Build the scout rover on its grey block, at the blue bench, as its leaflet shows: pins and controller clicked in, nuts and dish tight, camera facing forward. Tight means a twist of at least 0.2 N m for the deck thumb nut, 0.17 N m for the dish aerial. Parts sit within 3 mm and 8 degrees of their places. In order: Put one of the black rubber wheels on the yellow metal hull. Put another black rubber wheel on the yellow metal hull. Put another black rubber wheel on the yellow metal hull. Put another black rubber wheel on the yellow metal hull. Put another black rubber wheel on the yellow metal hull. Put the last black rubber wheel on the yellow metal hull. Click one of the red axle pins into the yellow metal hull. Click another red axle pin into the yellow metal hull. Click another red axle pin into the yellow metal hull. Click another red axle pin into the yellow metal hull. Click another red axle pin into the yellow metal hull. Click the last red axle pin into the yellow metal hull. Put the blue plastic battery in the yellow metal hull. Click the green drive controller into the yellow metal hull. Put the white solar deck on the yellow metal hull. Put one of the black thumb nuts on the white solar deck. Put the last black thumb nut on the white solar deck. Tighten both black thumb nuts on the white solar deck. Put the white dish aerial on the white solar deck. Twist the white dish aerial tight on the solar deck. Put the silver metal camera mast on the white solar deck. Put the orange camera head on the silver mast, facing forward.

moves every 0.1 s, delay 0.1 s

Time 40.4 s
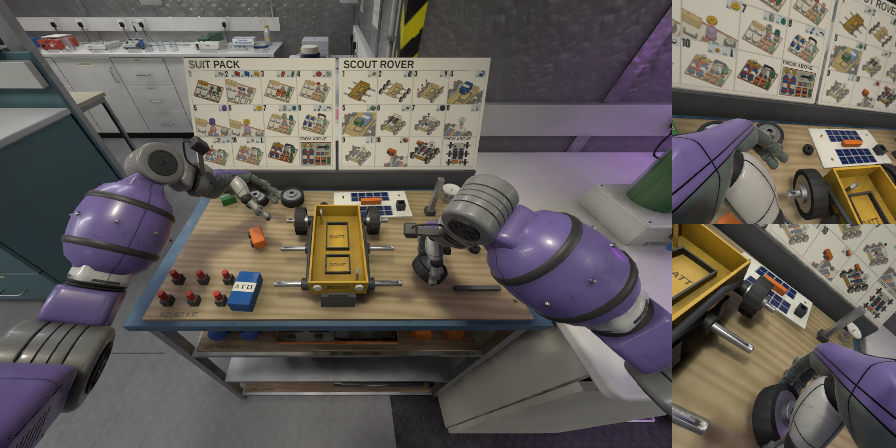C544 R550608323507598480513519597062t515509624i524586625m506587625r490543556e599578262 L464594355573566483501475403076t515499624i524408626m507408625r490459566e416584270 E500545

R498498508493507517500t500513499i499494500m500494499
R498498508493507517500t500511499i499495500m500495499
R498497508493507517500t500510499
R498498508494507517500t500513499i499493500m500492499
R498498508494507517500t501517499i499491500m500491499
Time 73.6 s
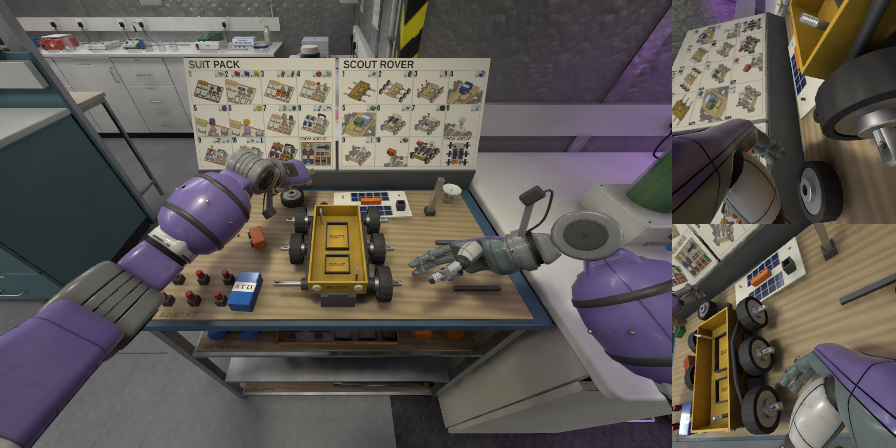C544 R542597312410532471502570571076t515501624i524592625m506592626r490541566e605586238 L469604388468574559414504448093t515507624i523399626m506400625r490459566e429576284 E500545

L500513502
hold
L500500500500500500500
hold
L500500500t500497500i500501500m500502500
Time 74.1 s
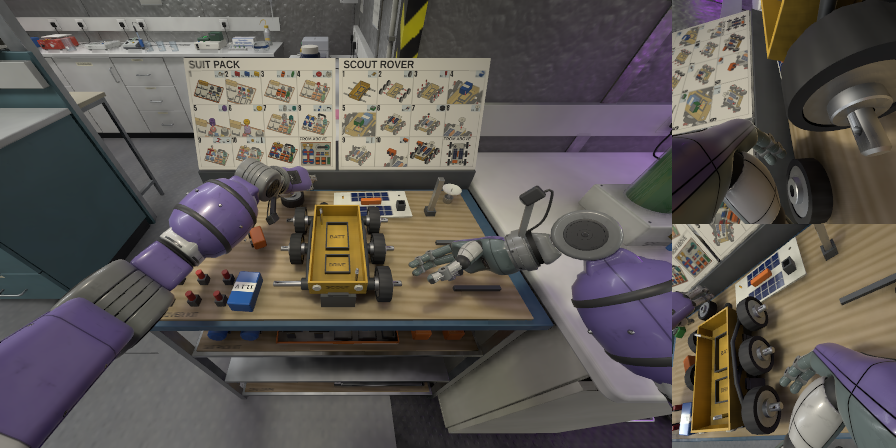C544 R542597312410532471502570571076t515501624i524592625m506592626r490541566e605586238 L469610390465571561413500451093t515507624i523399626m506400625r490459566e431577285 E500545

L500505500t500492500i500507500m500507500
L500511500t500487500i500511500m500512500
L500515499t500488500i500510500m500512500
L500514499t500495500i500509500m500505500
L499510500t500496500i500503500m500505500
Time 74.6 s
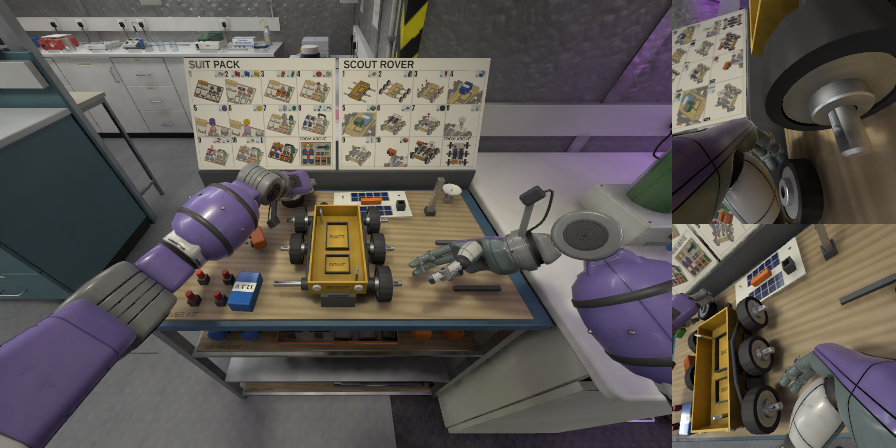C544 R542597312410532471502570571076t515501624i524592625m506592626r490541566e605586238 L469614390465571561413500451070t515495624i523410626m506411625r490459566e432578284 E500545

Lt500499500i500503500
Lt501486500i500504500m500506500
Lt502470496i500512499m500513498r500500497
Lt504455489i499520498m500520495
Lt503458490r500500497
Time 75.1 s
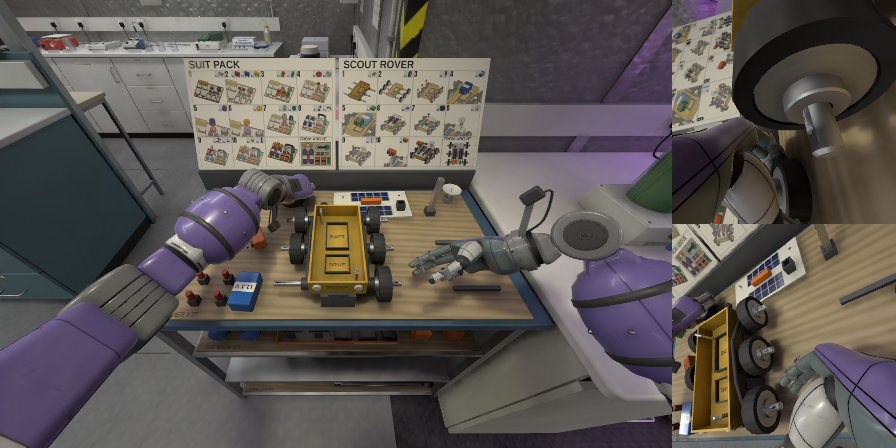C544 R542597312410532471502570571076t515501624i524592625m506592626r490541566e605586238 L469616390465571561413500451063t515491624i523413625m506413625r490459564e432578284 E500545

Lt503462492m500520496r500500497
Lt502469494i499515499m500516497
L501500500t501477497i499511499m500512498r500500497
L500494499t501486499i500506500m500508499r500499497
L500485498500499499500t501490499i500504500m500506499
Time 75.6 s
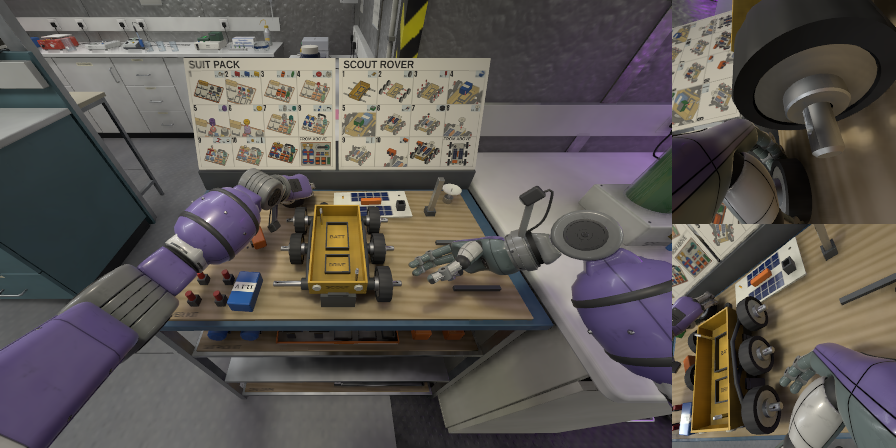C544 R542597312410532471502570571076t515501624i524592625m506592626r490541566e605586238 L469616390465571561413500451063t515491624i523413625m506413625r490459560e432578284 E500545

L499478493499498496500t500492500i500503501m500505500r500499497
L499476486497496492500t500493500i500504500r500499498
L497476479495495488500t500489500i500506500m500506500r500499499
L496477475494494485500t500481499i499509500m500510499r500500501
L496480472493493484500t501470495i499514499m499515497
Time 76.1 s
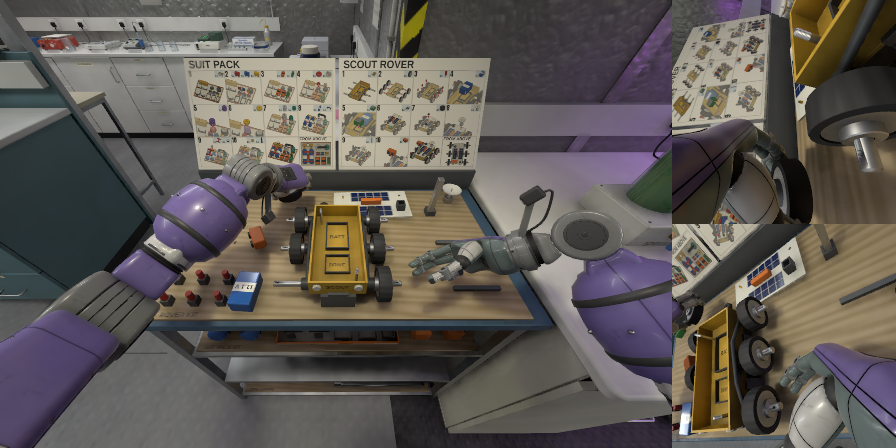C544 R542597312410532471502570571076t515501624i524592625m506592626r490541566e605586238 L469605383472578556417509445065t515493624i524413625m507414626r490457556e427579282 E500545

L496481472493493484500t501468495i499515499m499516497r500499500
L496484472493493484500t501469495i499514499r500499499
L496487472493493483500t501473496i499513499m500514497
L496490472493494483500t501477497i499510500m500512498r500500499
L496492472493494484500t501481498i499508500m500510499
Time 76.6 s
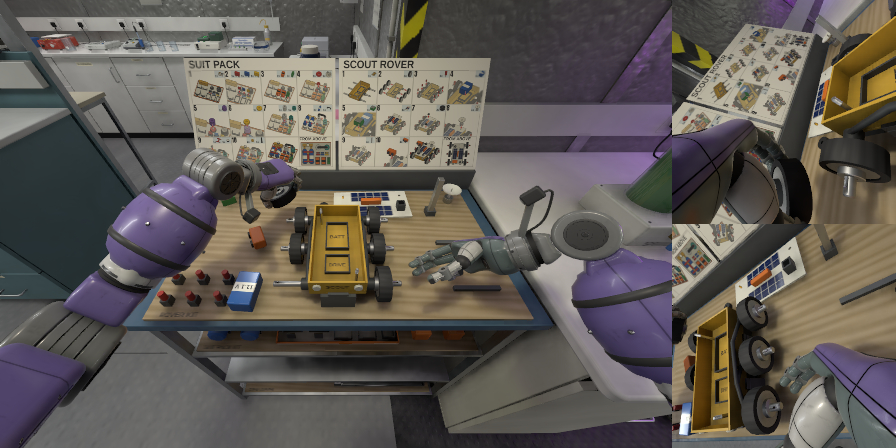C544 R542597312410532471502570571076t515501624i524592625m506592626r490541566e605586238 L467597367491590543430524433063t515492625i524414625m506414625r490457556e418582273 E500545

L496494472493493484500t500483499i500507500m500508499
L496496471493493484500t500485499i500507500
L496497472493493484500m500508499
L496497471493493484500t501480498i499509500m500510498
L496497471493493484500t501476497i499511500m500512498
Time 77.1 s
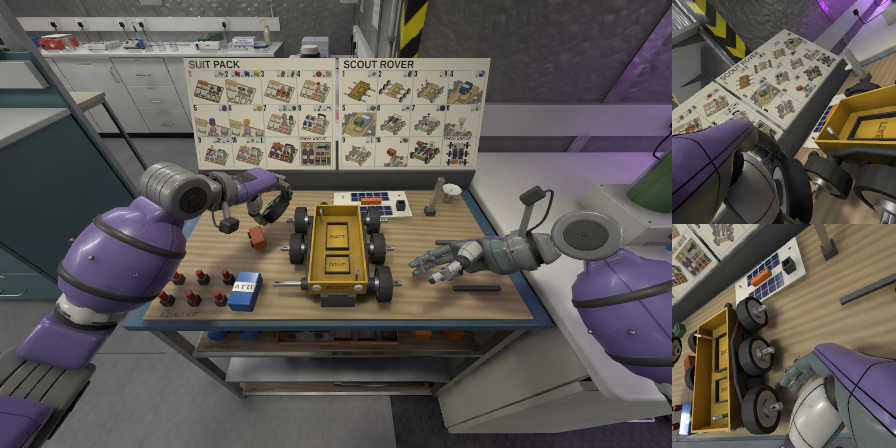C544 R542597312410532471502570571076t515501624i524592625m506592626r490541566e605586238 L466594354511594533445533423064t515492624i524413626m506414625r490457556e412588262 E500545

L496498471493494484500
L495500472493494484500
L495501472494493484500
L496503471493493484500
L496505471493494484500t501478497m499511498
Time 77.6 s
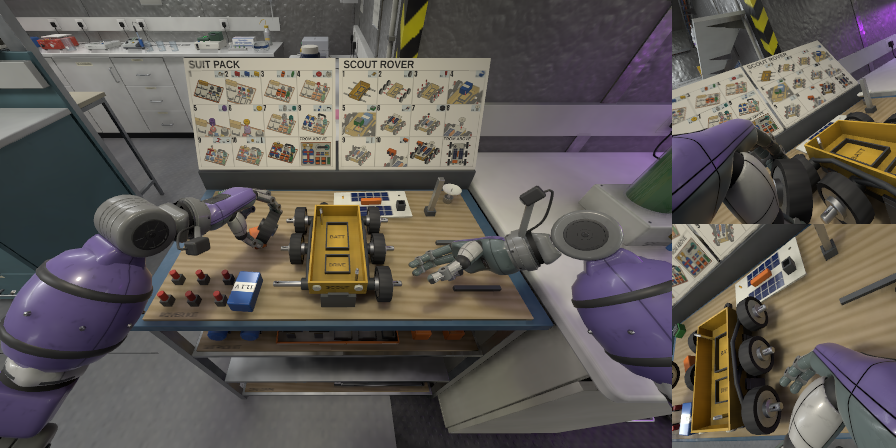C544 R542597312410532471502570571076t515501624i524592625m506592626r490541566e605586238 L464594336538590524468537413063t515492624i524413626m507414625r490457556e407593247 E500545

L496508472493494484500
L496511471493493484500
L496513471494493484500t501480498i499509499m500510498
L497516471494494484500t501482499i500508500m500509499
L497518474494495486500t501483499i500507500m500508499e511507459
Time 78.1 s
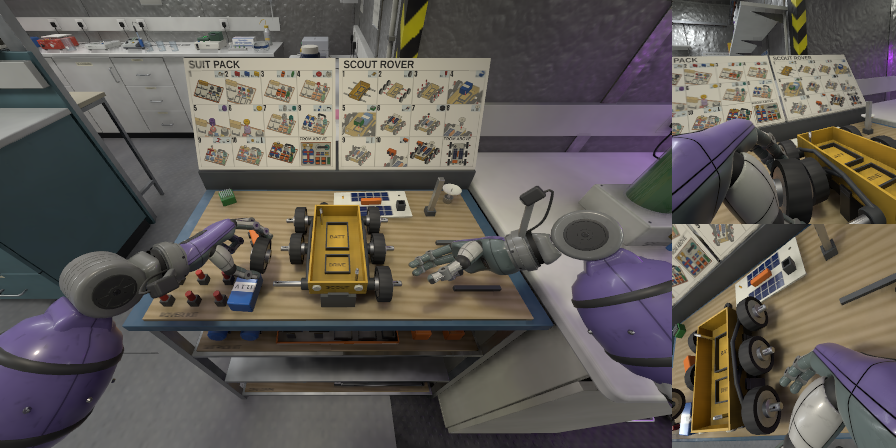C544 R542597312410532471502570571076t515501624i524592625m506592626r490541566e605586238 L463598321560578520490532406064t515492624i523414625m506414625r490457556e407597226 E500545

L498519478495495488500t501485499i500506500m500507499e513505465
L500519486496497492500t501484499m500508499
L502518493498498496500t501482499i499508500m500509499
L502513497t501481499
hold
